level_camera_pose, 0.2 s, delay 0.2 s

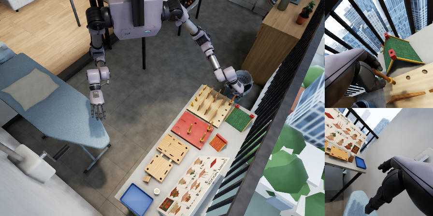R -298 1122 643, 0 91 -41, 32 -39 -86, 96, tips 15 -12 123, 26 105 124, 5 106 125, -16 106 122, -40 102 103. L 611 1266 893, 0 100 0, -90 0 43, 24, tips 15 -27 124, 22 -66 125, 5 -66 125, -11 -40 66, -27 -38 60. Base. Camera 1381, 5 85 52, 100 -6 0
R425780411500591459532461414096t500500500i500500500m500500500r500500500l500500500 L653817473500600500410500543024t500500500i500500500m500500500r500500500l500500500 B500500500

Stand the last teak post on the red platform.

L653817473500600500410500543019t500497501i500502500m500502500
